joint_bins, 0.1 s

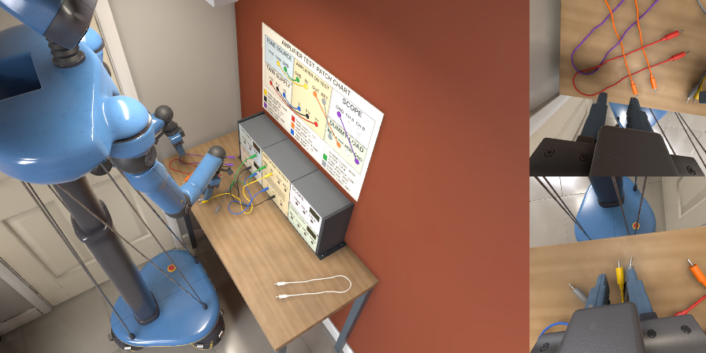R joints -38 10 78 13 -107 -144, 324 38 51, -38 -3 -92, -7 100 0, 28. L joints 12 -22 132 2 -102 -12, 316 258 151, 14 0 -99, -1 -100 0, 30. Torso joints 827. Base. Camera 19 -981 1318, 35 57 -74, 85 -52 0

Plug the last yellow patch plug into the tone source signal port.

126 124 132 129 129 131 68 128 128 128 128 128 128 82 128 128 128 128
